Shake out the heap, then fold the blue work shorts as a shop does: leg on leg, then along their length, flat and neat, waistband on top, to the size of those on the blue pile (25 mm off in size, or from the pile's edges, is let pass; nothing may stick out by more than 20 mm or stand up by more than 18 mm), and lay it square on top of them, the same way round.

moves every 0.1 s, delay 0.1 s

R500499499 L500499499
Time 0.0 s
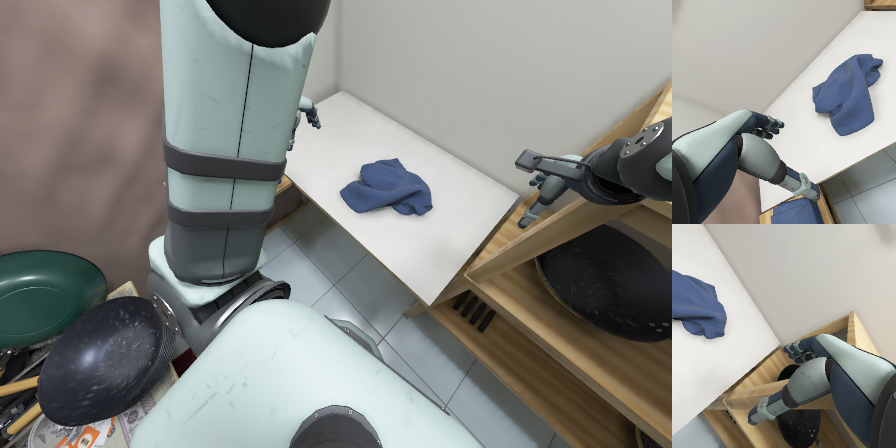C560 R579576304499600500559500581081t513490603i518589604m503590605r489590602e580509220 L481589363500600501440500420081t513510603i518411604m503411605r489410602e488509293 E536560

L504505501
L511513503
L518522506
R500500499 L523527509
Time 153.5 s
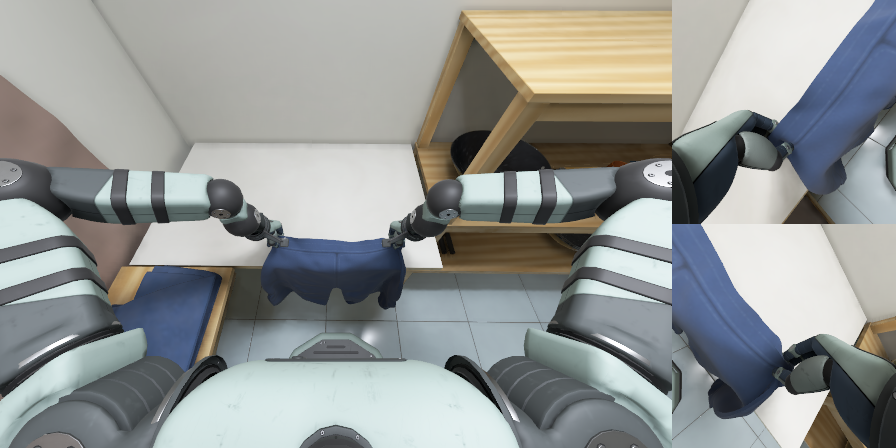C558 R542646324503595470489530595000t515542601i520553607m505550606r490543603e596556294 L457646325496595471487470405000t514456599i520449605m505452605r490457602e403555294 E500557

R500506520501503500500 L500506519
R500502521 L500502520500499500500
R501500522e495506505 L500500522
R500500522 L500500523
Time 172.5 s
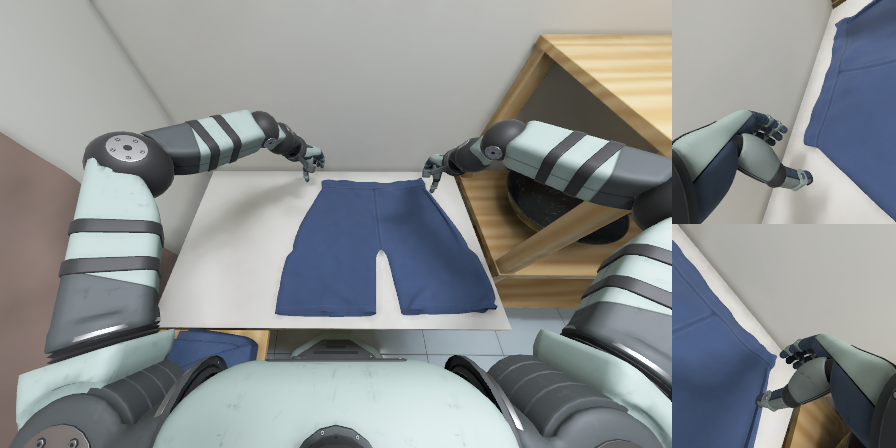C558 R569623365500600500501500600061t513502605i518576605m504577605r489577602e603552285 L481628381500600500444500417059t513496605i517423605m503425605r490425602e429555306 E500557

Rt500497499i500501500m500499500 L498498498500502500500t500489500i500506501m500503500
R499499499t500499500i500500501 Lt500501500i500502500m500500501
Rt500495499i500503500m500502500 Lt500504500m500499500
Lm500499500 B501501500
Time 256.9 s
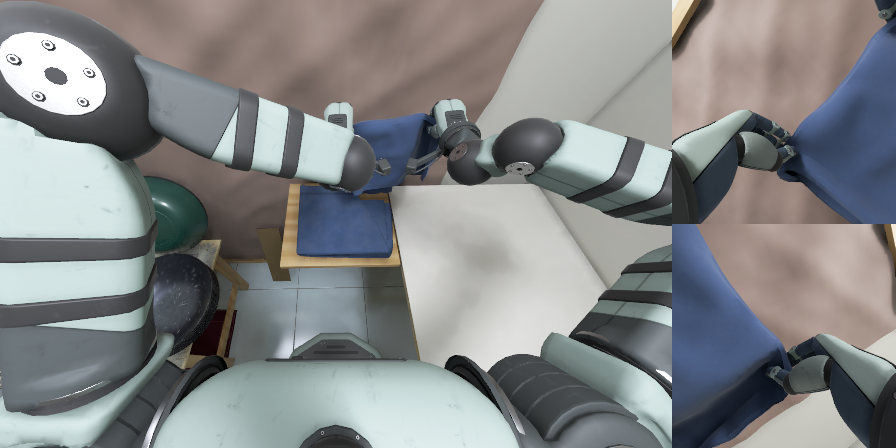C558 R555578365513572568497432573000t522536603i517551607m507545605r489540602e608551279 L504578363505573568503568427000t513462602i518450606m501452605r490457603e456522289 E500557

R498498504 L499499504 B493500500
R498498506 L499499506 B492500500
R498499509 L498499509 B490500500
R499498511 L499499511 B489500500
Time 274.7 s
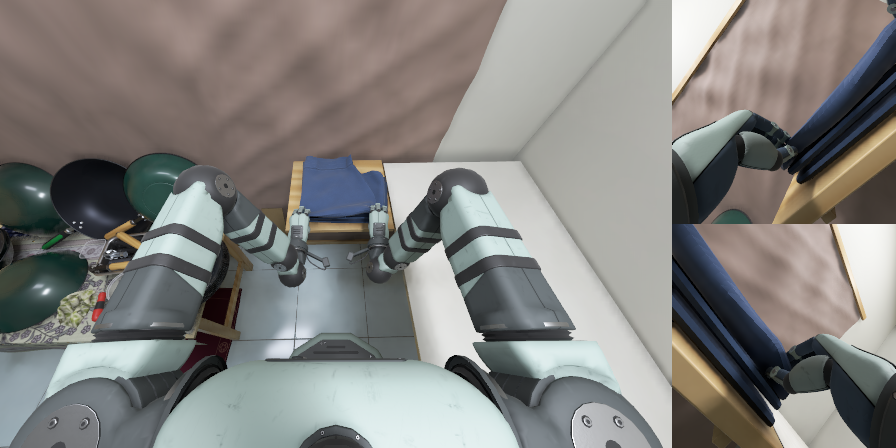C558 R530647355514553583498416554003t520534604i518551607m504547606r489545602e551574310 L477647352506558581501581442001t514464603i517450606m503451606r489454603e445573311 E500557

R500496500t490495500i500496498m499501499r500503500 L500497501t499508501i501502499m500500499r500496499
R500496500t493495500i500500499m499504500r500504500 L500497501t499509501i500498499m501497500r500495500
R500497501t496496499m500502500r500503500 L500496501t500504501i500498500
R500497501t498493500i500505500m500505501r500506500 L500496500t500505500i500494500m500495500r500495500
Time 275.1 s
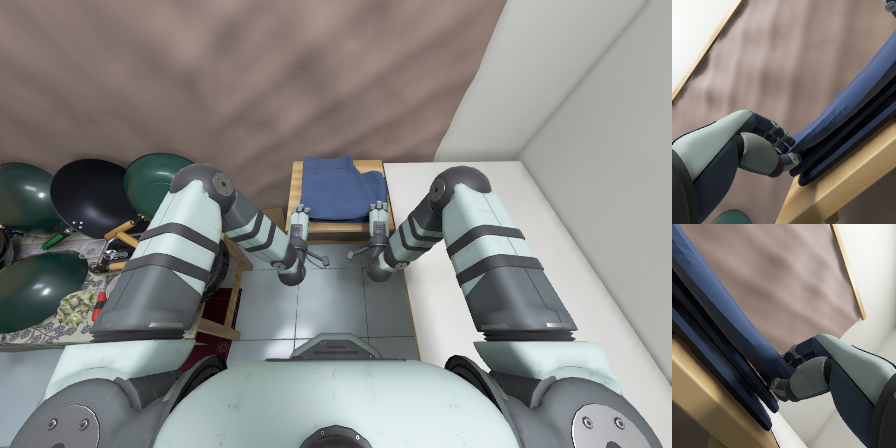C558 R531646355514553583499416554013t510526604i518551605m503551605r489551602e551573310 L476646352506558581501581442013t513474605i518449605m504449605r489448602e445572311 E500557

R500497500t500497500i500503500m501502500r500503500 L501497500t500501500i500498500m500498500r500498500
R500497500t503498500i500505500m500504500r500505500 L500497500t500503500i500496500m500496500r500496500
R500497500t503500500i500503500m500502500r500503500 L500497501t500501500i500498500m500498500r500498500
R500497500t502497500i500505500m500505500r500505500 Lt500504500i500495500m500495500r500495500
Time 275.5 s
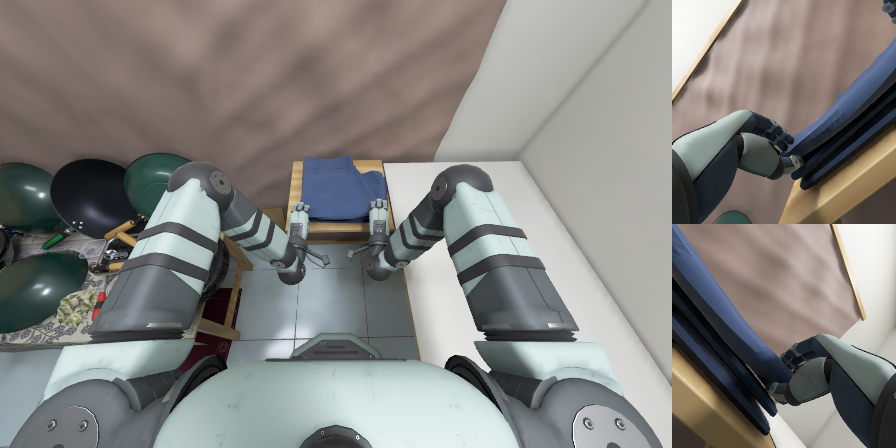C558 R530645355514553583499416554021t511522604i518556605m503555605r489556602e552573310 L476645353506558581502581442020t513477605i518445605m504445605r489444602e445571311 E500557

R500497499t501496500i500505500m500506500r500505500 L500498499t500506500i500494500m500494500r500494500
R500498497499500500500 L500497497499500500500t500505500
R500498494497500500500 L500497495498500500500r500498500
R501498491495500500500 L500497492497500500500
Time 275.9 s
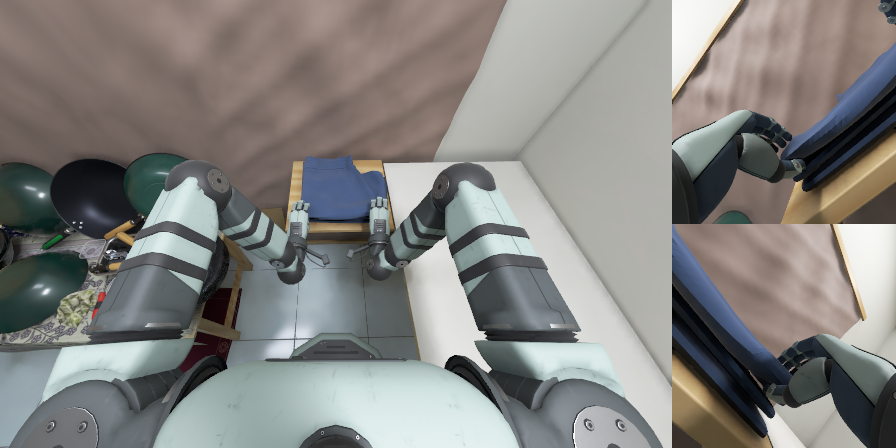C558 R530645354514555582498417556030t512518604i518560605m503561605r489561602e552571310 L476644352506559580502580441030t512482605i518439605m504439605r489438602e444570311 E500557

R501497489494500500500 L500498490496500500500
R500497488493500500500 L501498490495500500500
R500497488493501499500 L501497490495500500500
R501498488494501499500 L500497490495500500500
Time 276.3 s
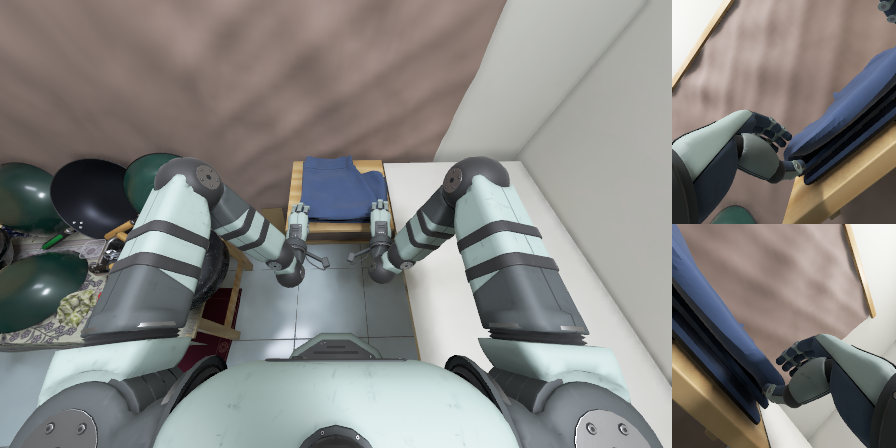C558 R531644350514562577498423563030t512518604i518561605m503561605r489561602e557568310 L477644348506564576502576435031t512482605i518439605m504439605r489439602e440568310 E500557

R501498489494500500500 L500497491495500500500
R500498490495499500500 L500497492496500500500
R500497492496500500500 L500498493497500500500
L500499495
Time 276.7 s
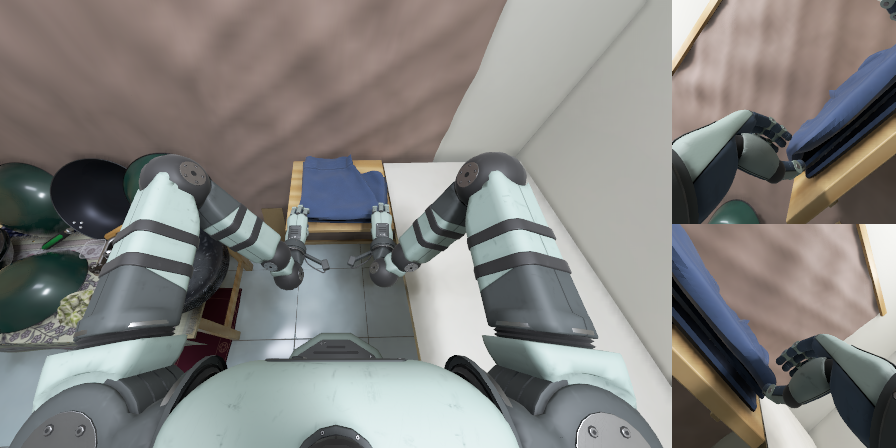C558 R531643346514567572498427568030t512518604i518561605m503561605r489561602e559566310 L477643345506569572502573431031t512482605i518439605m504439605r489439602e437567310 E500557

R500499498499500500500
hold
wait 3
R501501499 L501500500
R502501500
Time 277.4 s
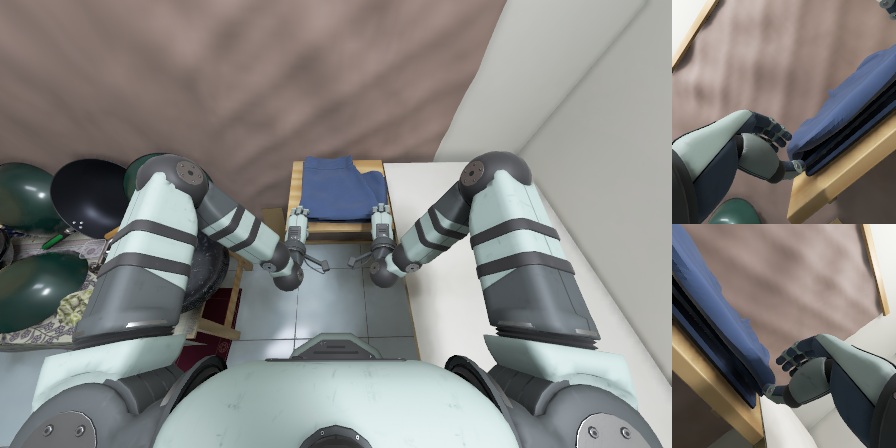C558 R531643346514569571498428569030t512518604i518561605m503561605r489561602e561566309 L477643345506569572502572431031t512482605i518439605m504439605r489439602e436567310 E500557

L501500499
hold
hold
R499500500500499502500t500501500i500499500m500499500r500499500 L502499501t500499500i500501500m500501500r500501500
R498500501500498503500t501504500r500498500 L503499503500499501500t500495499r500502500
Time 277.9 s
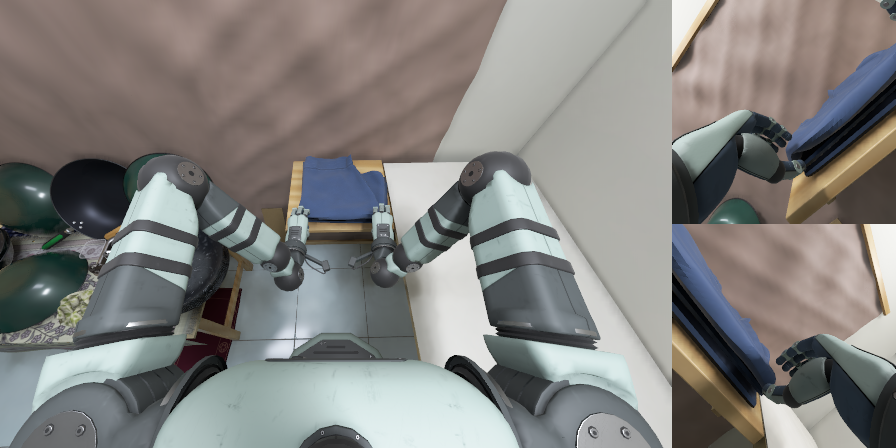C558 R531643346514569571498428569030t512518604i518561605m503561605r489561602e560566309 L477643345506569572502572431031t512482605i518439605m504439605r489439602e436567310 E500557

R497501502500497503500t501513497i500494499m500496499 L504500503500498502500t501487497i500505499m500503499
R497501502500496503500t500502500i500498500m500497500r500498500 L504500503500497502500t500498500i500502500m500503500r500502500
R497501502500496503500t500502500i500499500m500499500 L504500503500498502500t500499500m500501500
R497500502500497503500t501507498i500496499m500497499r500498500 L504500503500498502500t501493499i500504500m500503500r500502500
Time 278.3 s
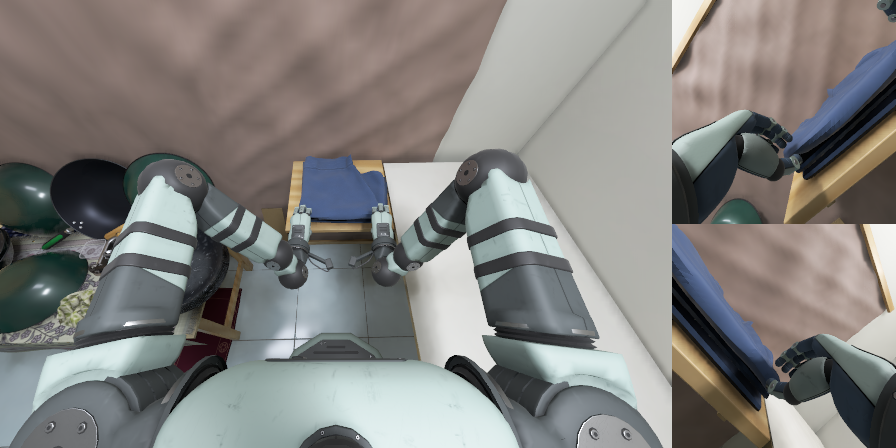C558 R530644347507569572498428570020t513525603i518557605m503558605r489559602e557564309 L478644346502570572502572430021t513475603i518442605m504442605r489441602e434571310 E500557

R497501502500497503500t500498501i500499501m500498500 L504500503500498502500t500502501i500501501m500502501
R497500502500497503500t500503500i500498500m500498500 L504500503t500497500i500502500m500502500
R498500502t499494502i500502501m500500501 L502500503500499501500t499506501i500499500
R500500502 L501499503
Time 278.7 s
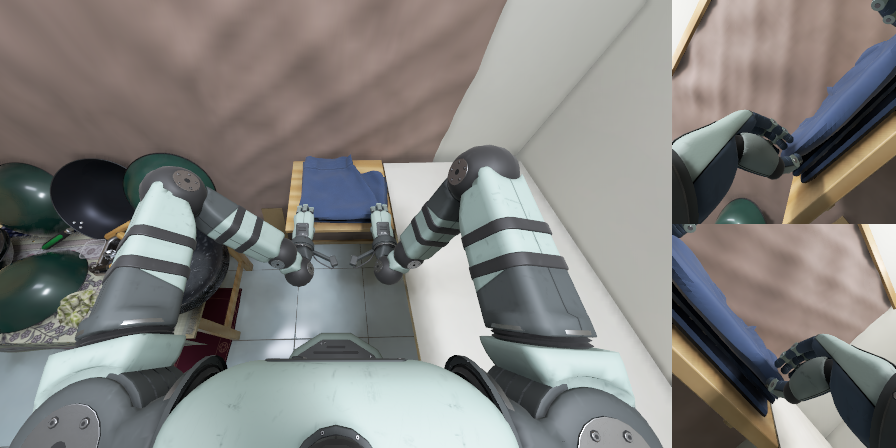C558 R528645348502570572498428570017t513527604i518555605m503556605r489557602e554563309 L480644348499570572502572430017t513474604i518444605m504444605r489443602e433573310 E500557

R500500503 L500499503m500499500
R500499504 L501499504
R500499505 L500500505
R500499505 L500500505
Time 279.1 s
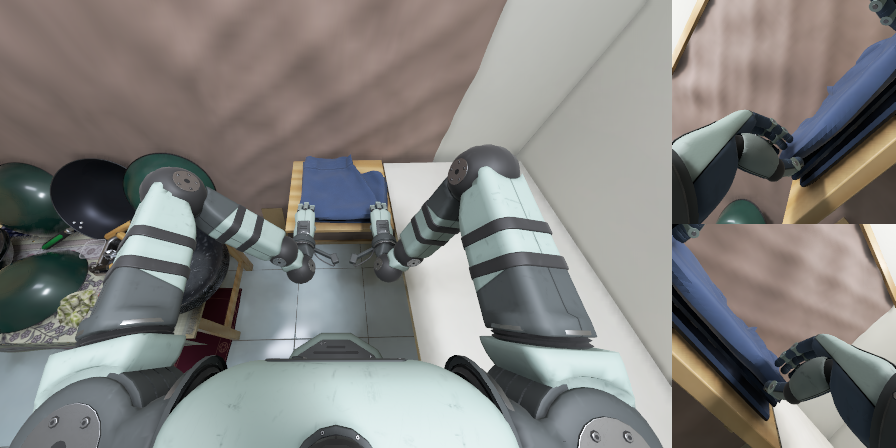C558 R528645350502570572498428570022t512522605i518557605m503557605r489557602e555563309 L480644350498570572502572430022t512478604i518443605m504443605r489443602e433573310 E500557

R500500505 L500499505
R500500505 L500499506
R500500506 L500499506
R500500506 L500499505
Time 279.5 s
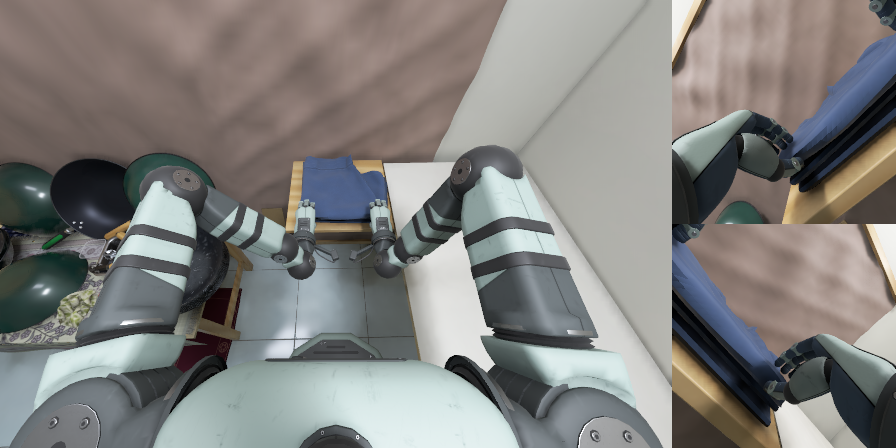C558 R528645353502570572498428570022t512522605i518557605m503557605r489557602e556563309 L480644352498570572502572430023t512478604i518443605m504443605r489443602e434572310 E500557

R500500505 L500499505
R500499504 L500499505
R500499504 L500500504
R500499503 L500500503
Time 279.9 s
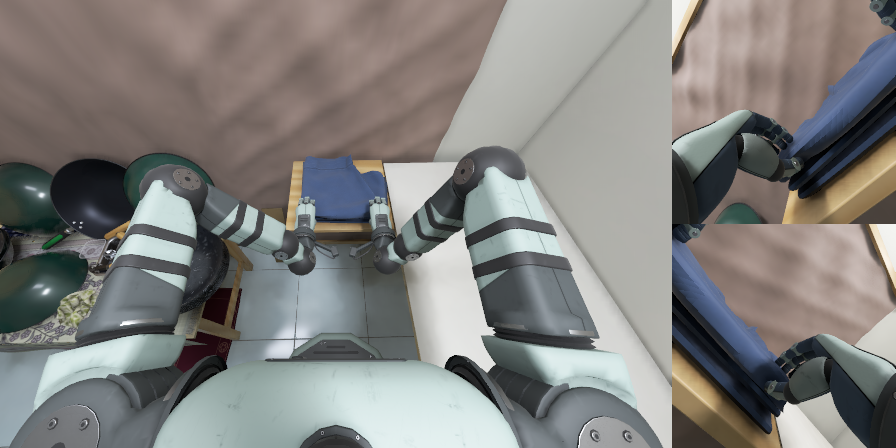C558 R528645355502570572498428570022t512522605i518557605m503557605r489557602e557563309 L480644355498570572502572430023t512478604i518443605m504443605r489443602e434572310 E500557

R500500502t501500499
hold
L500499499
Lt501500500
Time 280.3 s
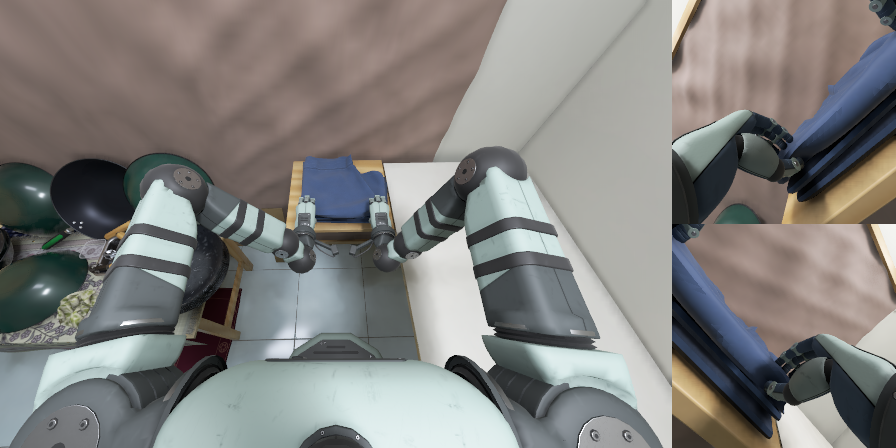C558 R528645356502570572498428570023t513522604i518557605m503557605r489557602e558563309 L480644356498570572502572430023t512478604i518443605m504443605r489443602e434572310 E500557

R500499498
R500498496 L499499496
R501498493t500501501 L499498492
R501498491 L499498490
R501497490 L500498490
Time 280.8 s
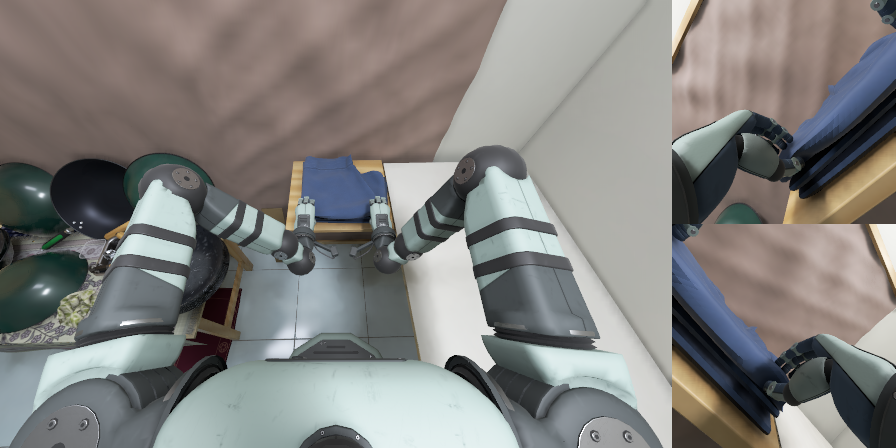C558 R529645354501570572498428570022t513522605i518557605m503557605r489557602e557563309 L480644353498570572502572430023t513478604i518443605m504443605r489443602e433572310 E500557

R501497490 L500498491
R502496491t500499500i500501500m500501500r500501500 L499497491500501500500
R503494492498500500500 L499494493498503500500
R504489493495500501500 L498489495496505501500t500501500
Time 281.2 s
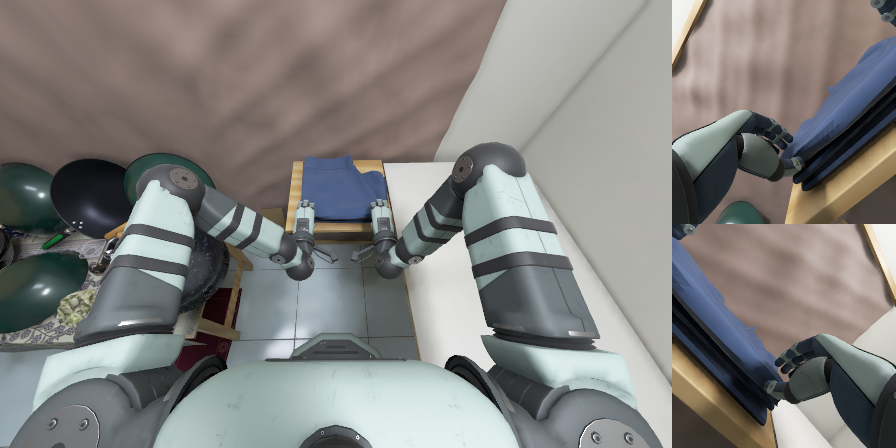C558 R529643350502570571498429570023t513522605i518558605m503557605r489558602e556561309 L480643350499571571501571429023t513478604i518443605m504443605r489443602e433570309 E500557

R506485492492500501500t500498500i500502500m500502500r500502500 L498485496494507501500
R507483490491500500500t500499500i500501500m500501500r500501500 L497483496493509501500i500499500m500499500r500499500
R508482489490499500500t500497500i500503500m500503500r500503500 L497482495492510501500e499458491
R507482489490499501500t500499500i500501500m500501500r500501500 L497481495492510501500t500501500i500499500m500499500e508452489
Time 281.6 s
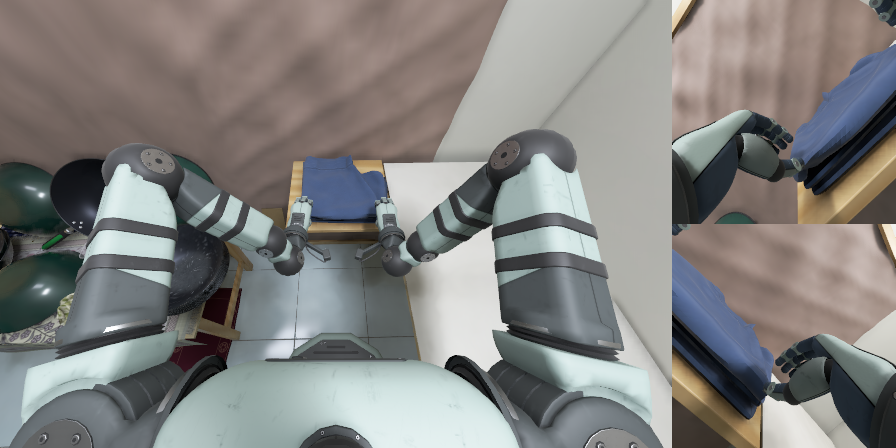C558 R532637346501579562498438579027t513520605i518559605m503559605r489560602e571553305 L479636349507577563491564424024t513479604i518442605m504442605r489442602e431556307 E500557

R506483490491499501500t500496500i500503500m500503500r500503500 L497484495493508501500r500499500
R501487490492499502500 L498486496494507501500
R504489493493499501500 L498489497494506501500
R507492497 L498492499
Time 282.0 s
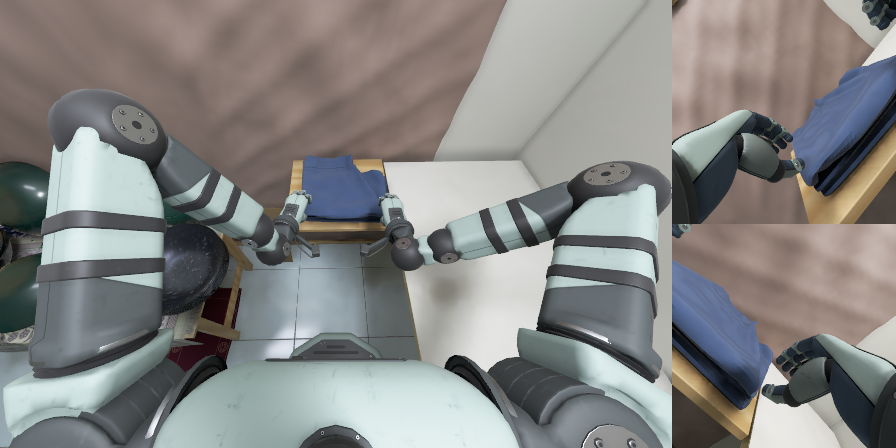C558 R533630343498585552498448585033t513517605i518562605m503562605r489562602e600567293 L478630347512583555481556419025t513480604i518442605m504442605r489441602e444536301 E500557

hold
R497498501
Re500503500
Re501504500
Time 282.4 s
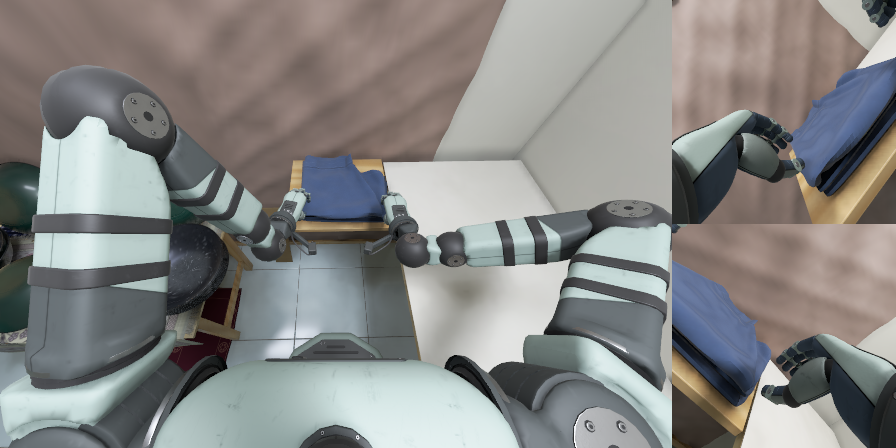C558 R534629343499586552497448586033t513516605i518562605m503562605r489563602e604571290 L478629347513583554481555419025t513480604i518442605m504442605r489441602e446534300 E500557

Re500504500
Re498506502
Re497493503
Re496509504 Le497502502
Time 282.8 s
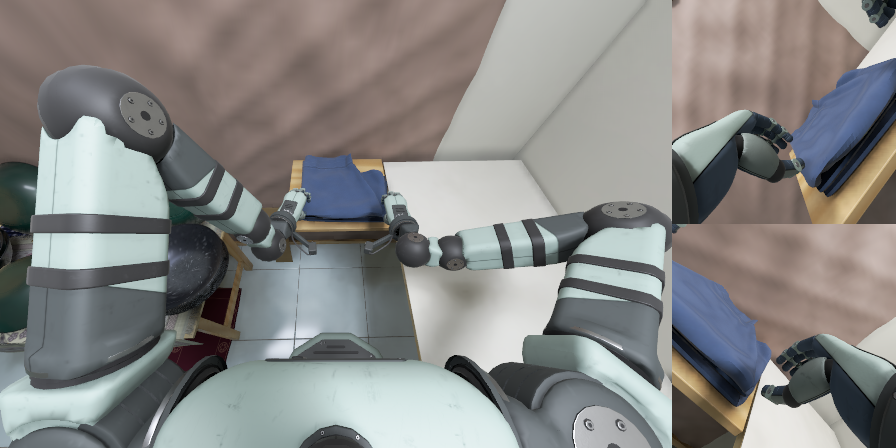C558 R534629343498586552498448586033t513516605i518562605m503562605r489563602e603571290 L478629347513583554481555419025t513480604i518442605m504442605r489441602e446534300 E500557

R499498499e501497499
Re503505498
Re502504498
R500500499501500500500e501502499
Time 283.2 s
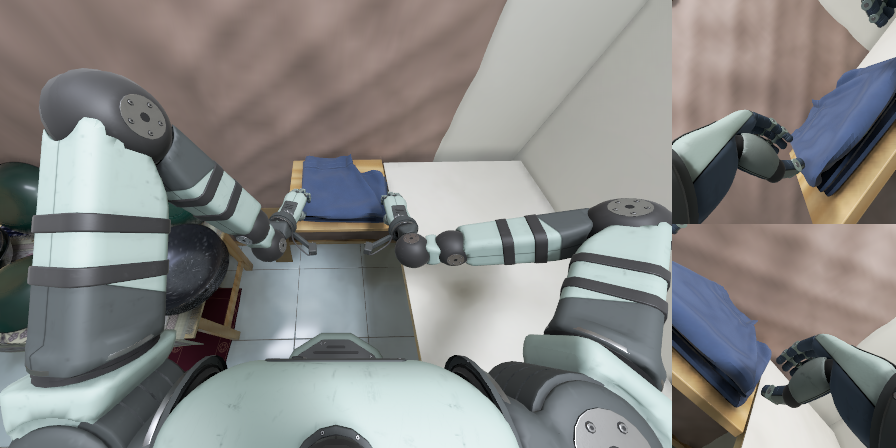C558 R534629343499586552498448585033t513516605i518562605m503562605r489563602e603570290 L478629347513583554481555419025t513480604i518442605m504442605r489441602e445535300 E500557

R499500499e479531518 Le501501500
Re501504500
Re501503500
R498499498e501504500 Li500499500m500499500
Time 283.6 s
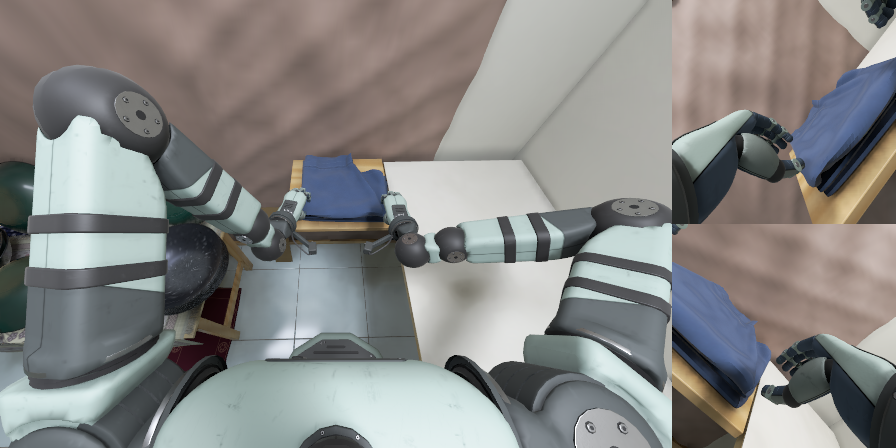C558 R534628343499585552498448585033t513516605i518562605m503562605r489563602e603570290 L478628347513583554481555419025t513480604i518442605m504442605r489441602e445534300 E500557

R494496495497497501500t500499500i500501500m500501500r500501500e511527490 L499498498498502500500
R500492494495498501500 L498493497496504501500e539482487
R511491497496501500500 L499490498497504501500e533484486
R516492500499503498500e503550481 Le513495492
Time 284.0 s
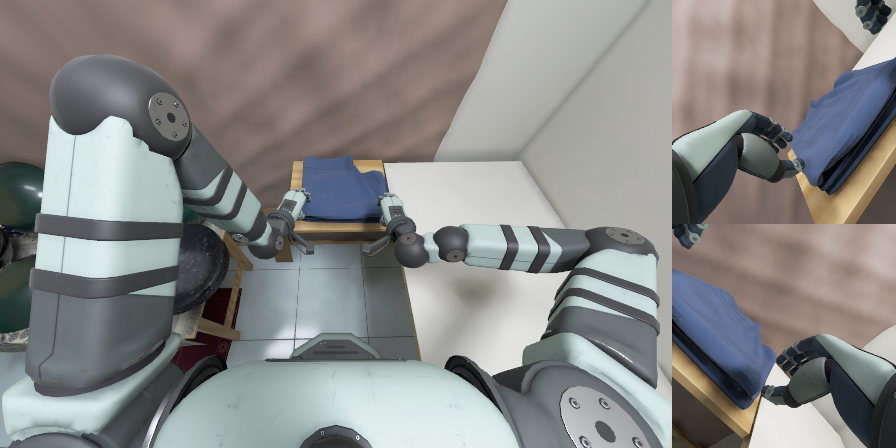C558 R531628341495587549495451587035t512516605i518563605m503563606r489563602e607590282 L477627347514585550477552418026t513480604i518441605m504441605r489441602e455529296 E500557

Re486496516 Le503498501
Re485480524 Le500500502
Re486480524 Le499501501
Re487479524 Le499500501
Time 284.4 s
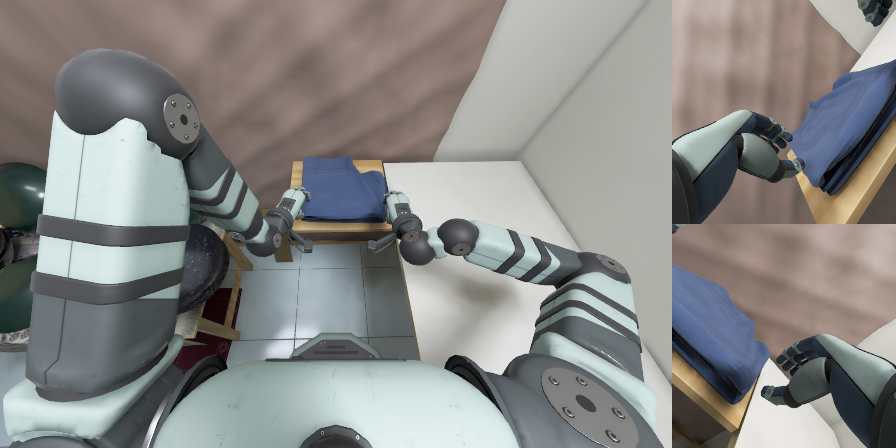C558 R536627342499587549497451587035t512515605i518563605m503563606r489563602e608595280 L477627347514585550477552418026t513480604i518441605m504441605r489441602e457529296 E500557

Re487478524 Le500501500
R499499498e487478524 Le500500501
Re487478524 Le500500501
Re487478524 Le500500501
L498500499
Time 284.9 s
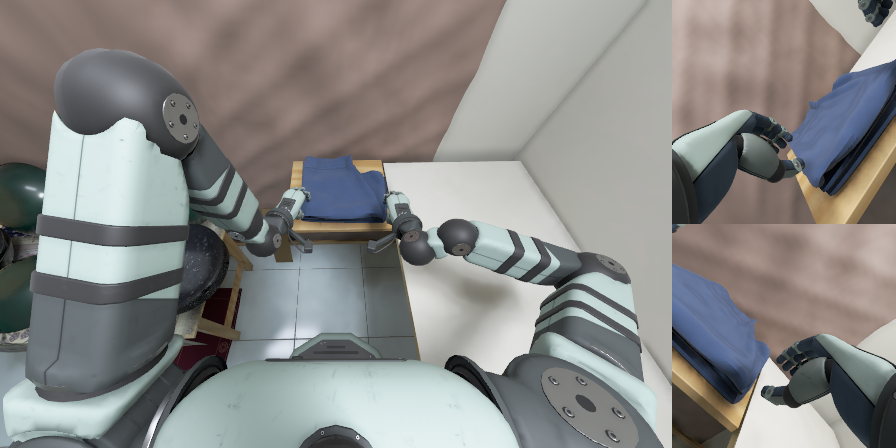C558 R536627342499587549497451587035t512515605i518563605m503563606r489563602e607595281 L477627347514585550477552418026t513480604i518441605m504441605r489441602e456529296 E500557

Re487480523 Le502501501
Re488478524 Le501501501
Re488475525 Le500501501
Re488475525 Le500501501
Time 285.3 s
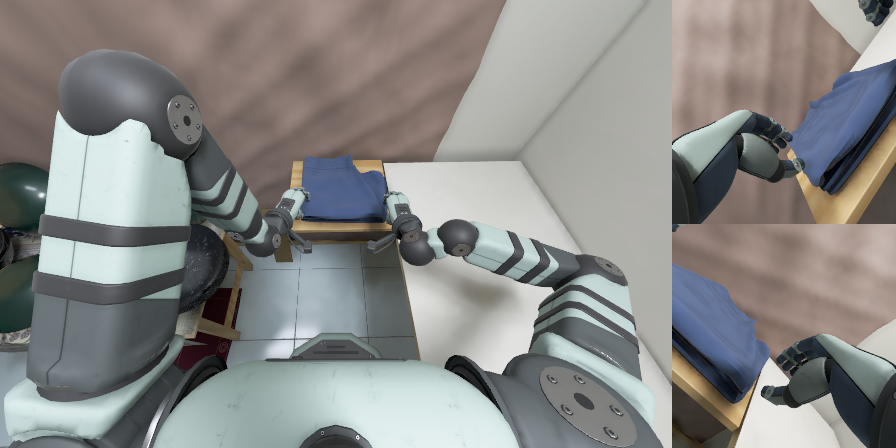C558 R536627342499587549497451587035t512515605i518563605m503563606r489563602e607596280 L477628347514585550477552418026t513480604i518441605m504441605r489441602e457530296 E500557

Re488475524 Le500501501
Re488475524 Le500501501
Re488475524 Le500501501
Re498508497
hold
L499501500499502501500t500499500i500502500m500502500r500501500
L498503503497507503500t500495499
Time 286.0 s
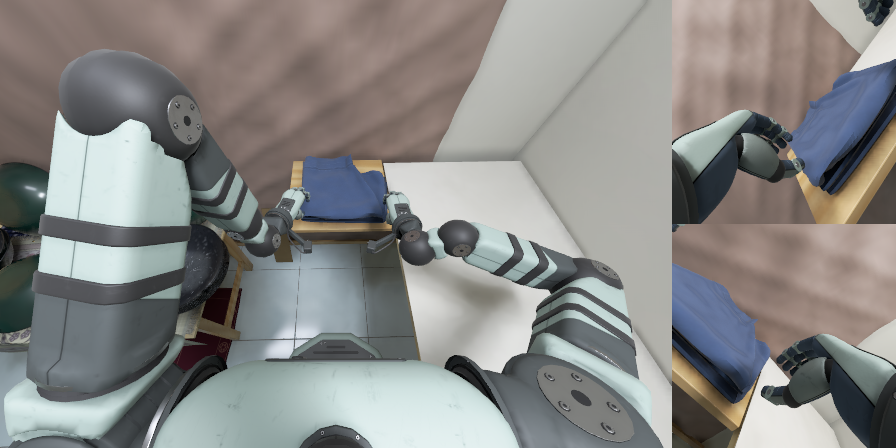C558 R536627342499587549497451587035t512515605i518563605m503563606r489563602e607598279 L477628347514585550476552418026t513480604i518441605m504441605r489441602e458530296 E500557

L497504506495511505500t500499500i500501500r500502500
L498504508493514505500t500498500i500501500r500502500e487504505
L498504508493515505500t501489497i499507498m500504499r500504500e476502506
L497504507493516505500t500500501i500501500m500502500r500501500
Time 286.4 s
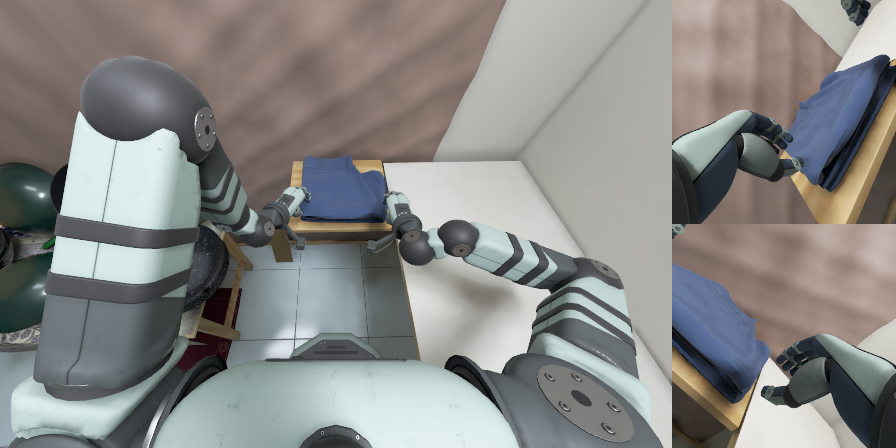C558 R535627342499587549497451587035t512515605i518563605m503563606r489563602e607598279 L476629349515590542462544419022t513478604i518443605m504443605r489443602e458531296 E500557

L497505507493515505500t500499501i500503501m500504500r500503500
L498505507493515506500t499503501i500498501m500499500
L498505507493515506500t501489497i500506498m500503499r500504500
L497505507493515506500t500499500i500502500m500502500r500501500
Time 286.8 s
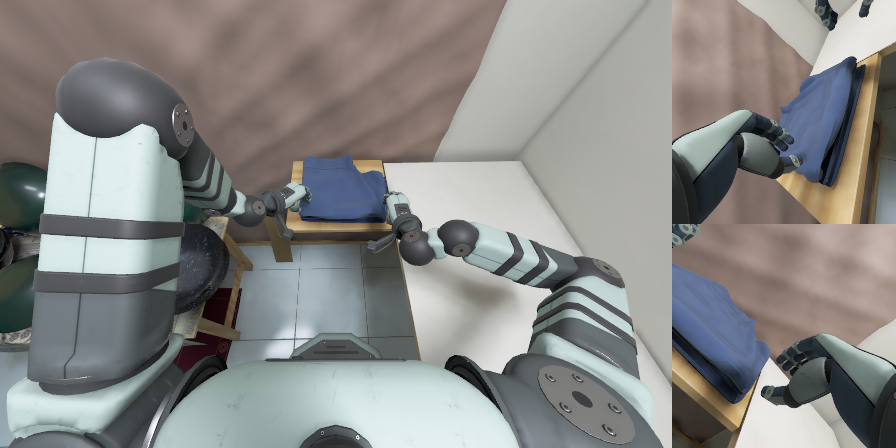C558 R536627342499587549497451587035t512515605i518563605m503563606r489563602e607598280 L476632352515594529442533425016t513475604i518446605m504446605r489446602e453532298 E500557

L497506507493514505500t500498501i500503501m500504501r500504500
L498506507493514506500i500502501m500503501r500503500
L498506507493515506500t500493498i500504498m500502499r500504500
L498505507493515506500t499500500i500501500m500501500r500501500
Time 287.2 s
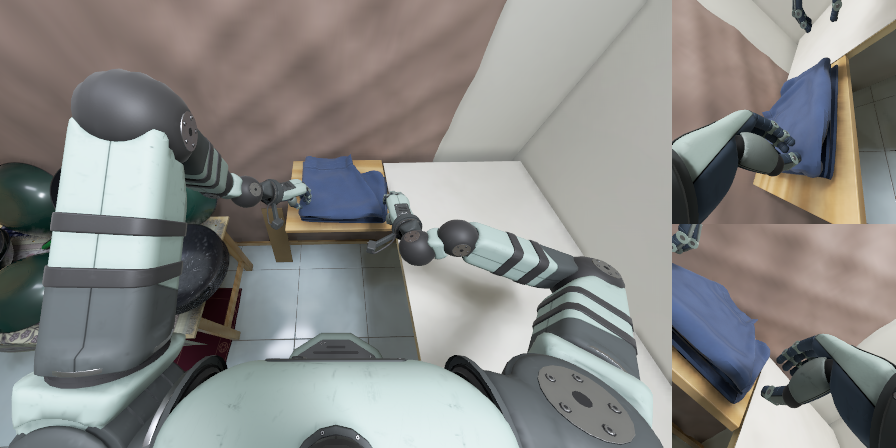C558 R536627342499587549497451587035t512515605i518563605m503563606r489563602e607598280 L475635355511598515423518439008t513470604i518450605m504450605r489450602e452536301 E500557

L498505507493515505500t500498500i500503500m500504500r500503500
L498506507493514505500t500499501i500502501r500505500
L498506506494513505500t500497500i500505500m500505500
L499505504t500496500i500505500m500505500r500504500
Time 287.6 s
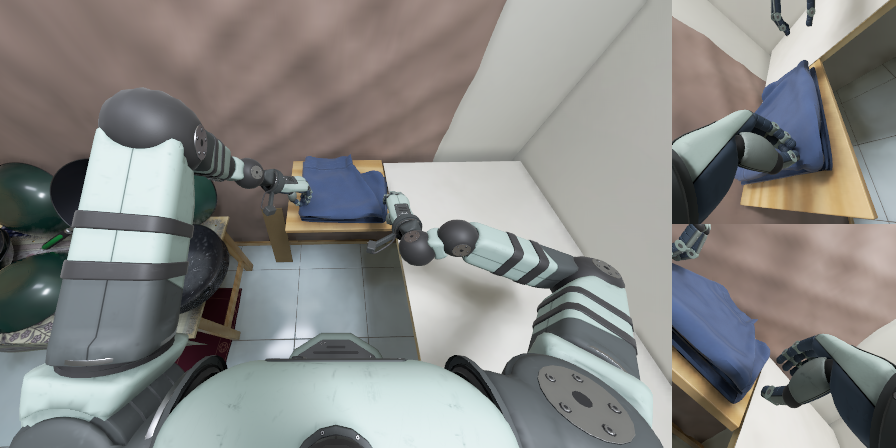C558 R536627342499587549497451587035t512515605i518563605m503563606r489563602e607598280 L474638358505600503411506455002t513467604i518453605m504453605r489455602e450543304 E500557

L499506501499502501500m500503500
L499507499t501488496i499507497m500503498
L499508499t503473486i499516492m500507495
L500509500t506463474i498523486m501511493r500505500
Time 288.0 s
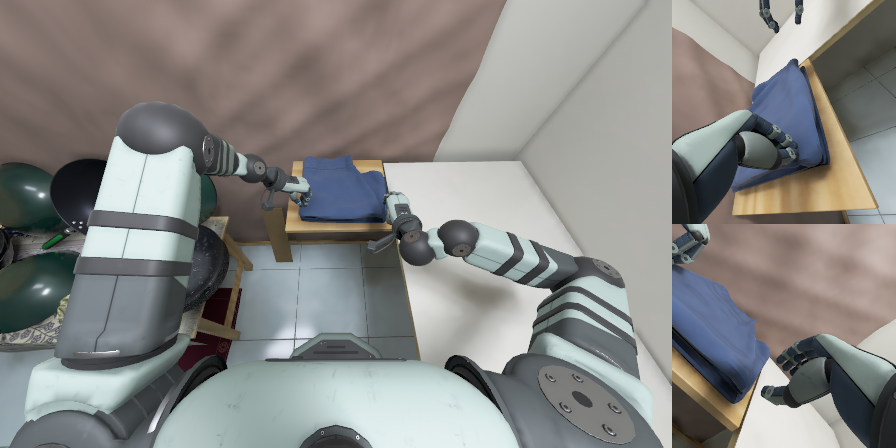C558 R536627342499587549497451587035t512515605i518563605m503563606r489563602e607598280 L474641359503600501409503459000t512463604i517457605m504458604r489457602e450546305 E500557

L500510500t508464474i499524486m501511494
L499509500t508468476
L499508500t508471479i498520488
L499508500
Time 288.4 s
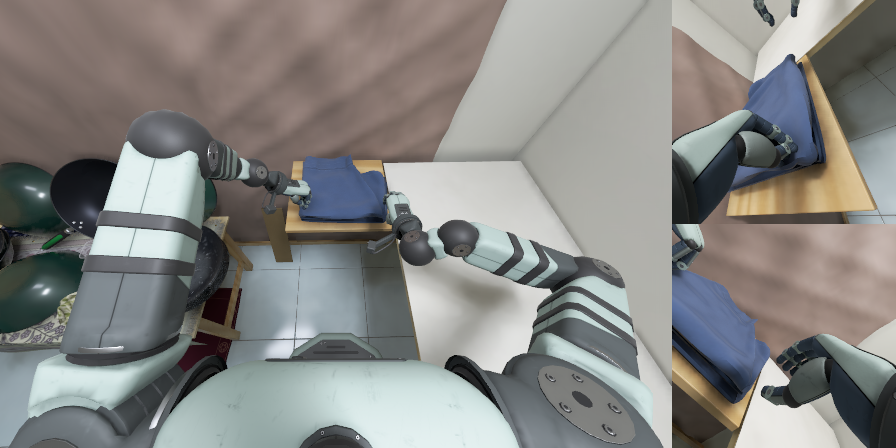C558 R536627342499587549497451587035t512515605i518563605m503563606r489563602e607598279 L474645359503600501409503459000t511455600i517461604m503458604r489462602e449549306 E500557

L499506499t507472478
L499504499
hold
hold
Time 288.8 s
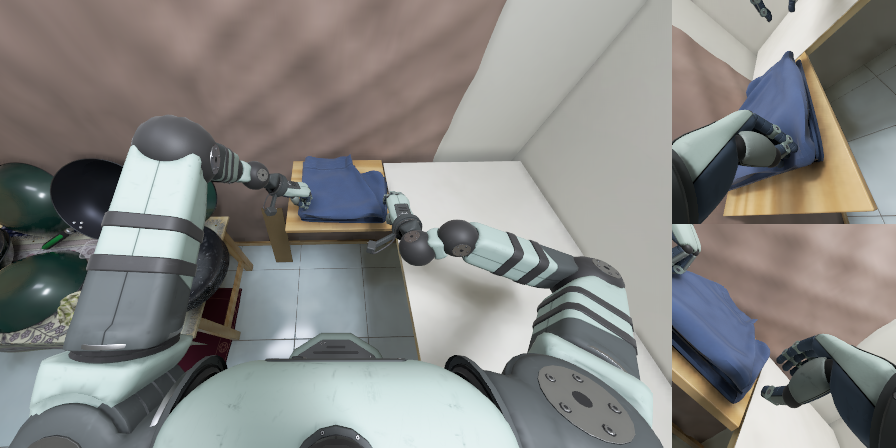C558 R536627342499587549497451587035t512515605i518563605m503563606r489563602e607598280 L474646360503600501409503459000t512453600i518461604m503458604r489462602e449550307 E500557

Lt507473479
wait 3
L499498499
L499494499
L499489499
L499485499
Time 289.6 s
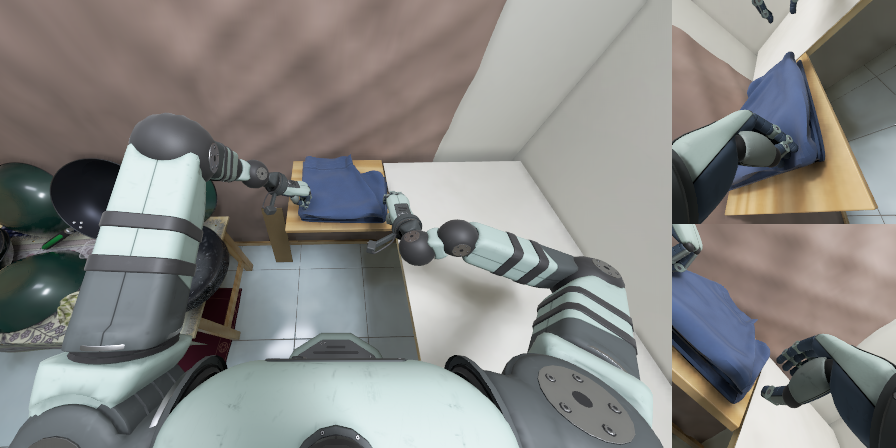C558 R536627342499587549497451587035t512515605i518563605m503563606r489563602e607598280 L473645359503600501409503459000t512453599i518461604m503458604r489462602e449549307 E500557

L499482500
L499482499t507475480
L499482500
L499484500
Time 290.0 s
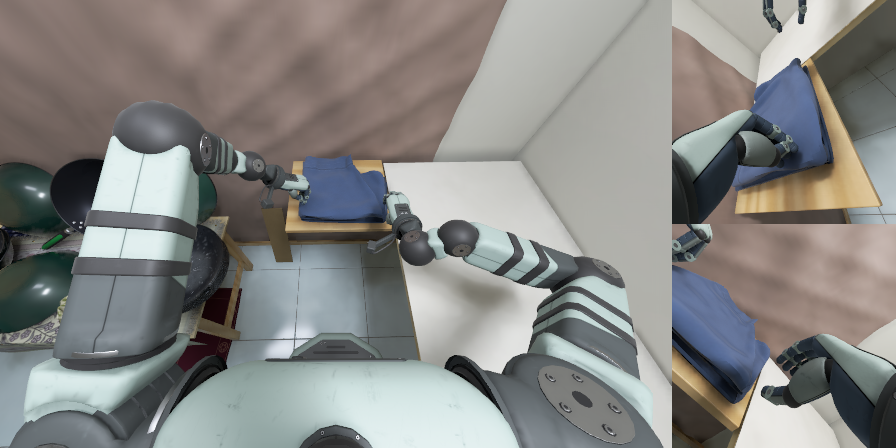C558 R536627342499587549497451587035t512515605i518563605m503563606r489563602e607598279 L473637360503600501409503459000t512453599i518461604m503458604r489462602e449543304 E500557

L499486500r500498500
L499488499t505480485i499516492m501509495r500496500
L499493499t503486491i499512495m501507497
Lt502493495i501508497m501504498
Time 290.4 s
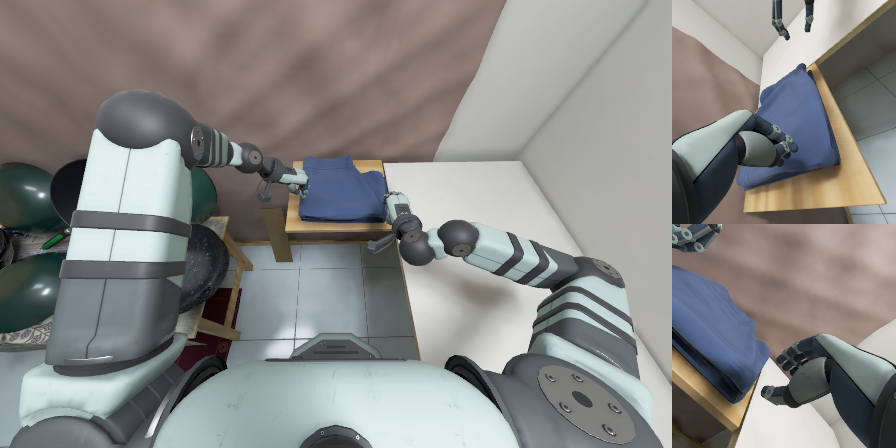C558 R536627342499587549497451587035t512515605i518563605m503563606r489563602e607598280 L473632360503600501409503459000t511453599i517459605m502458605r489459602e449540303 E500557

L500499499t501500499i502504499m501503499
L500499499t499507501i501499500m501500500
Lm500501500
hold
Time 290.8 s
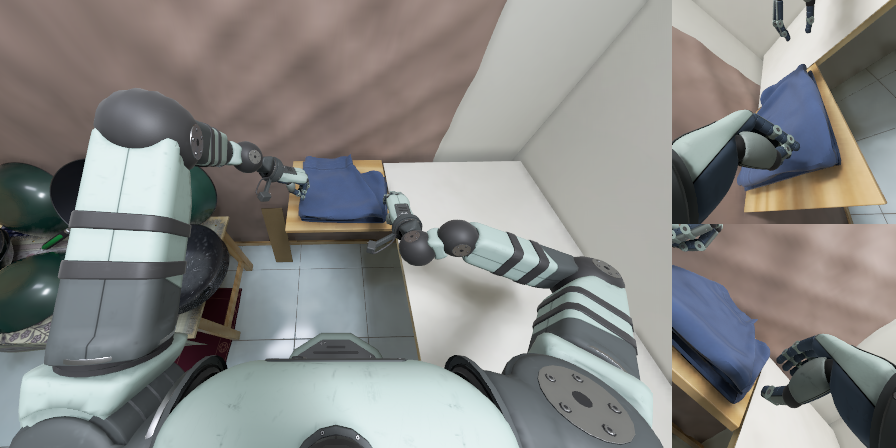C558 R536627342499587549497451587035t512515605i518563605m503563606r489563602e607598279 L473632360503600501409503459000t512456599i520460605m503458605r489458602e449540303 E500557

Li500499501
Li501499501
hold
Lt498504501
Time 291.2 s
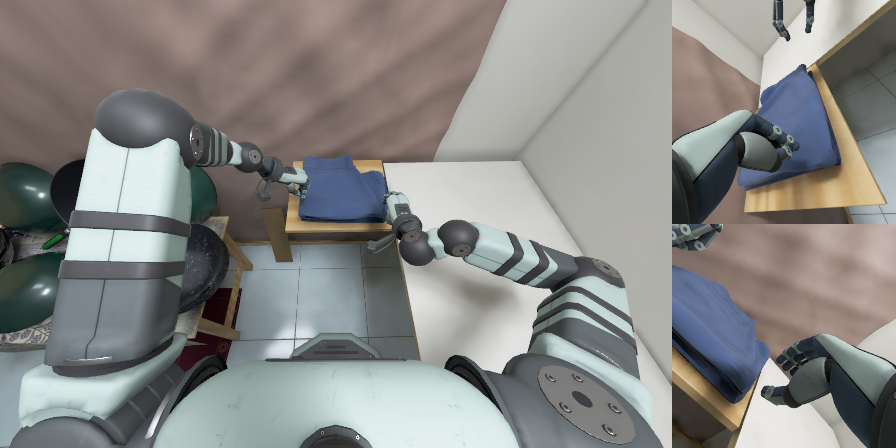C558 R536627342499587549497451587035t512515605i518563605m503563606r489563602e607598279 L473632360503600501409503459000t512457599i520459605m503459605r489458602e449540303 E500557

hold
Lt497504501i501499500
Lt497504501 B503500500
B510500500
B521500500
L500501501t497504500i501497501 B532500500
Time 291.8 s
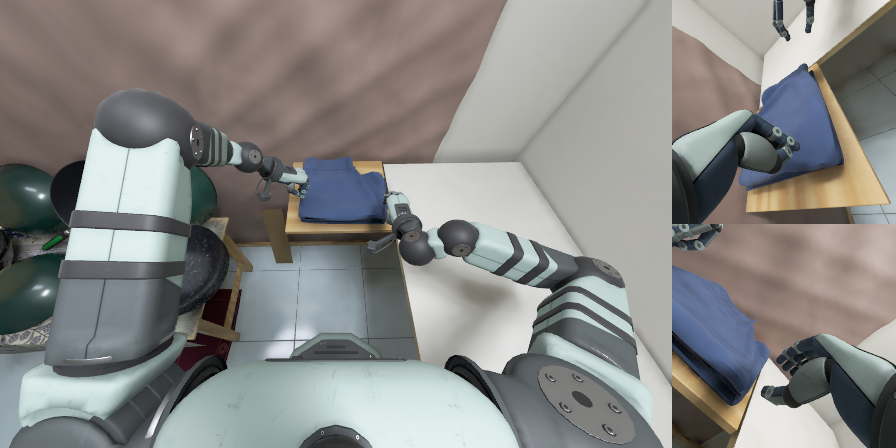C557 R536627343499587549497451587035t512515605i518563605m503563606r489563602e607598281 L473632361503600501409503459000t512458599i521460605m503460605r489458602e449541305 E500557

B541500501
B547500501
B551500500
Lt496504501 B552500500
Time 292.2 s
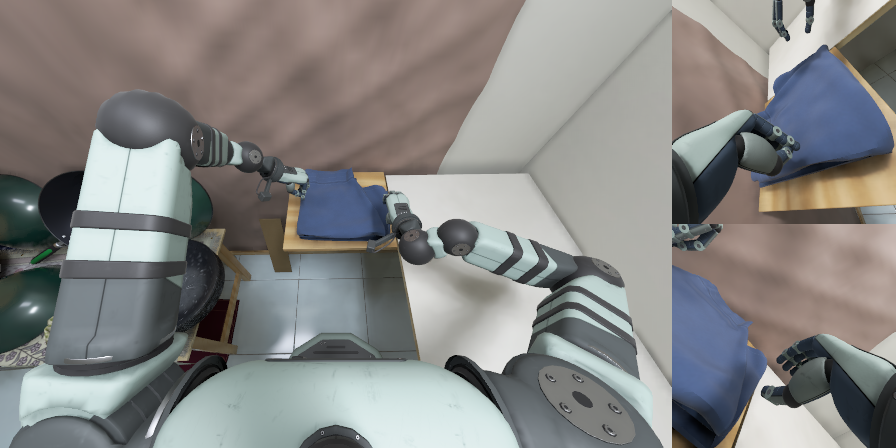C558 R536627342499587549497451587035t512515605i518563605m503563606r489563602e607597280 L473633360503600501409503459000t512459598i521460605m503460604r489458602e449540303 E500557

Li502497501 B550500500
B545500501
B538500501
B529500500
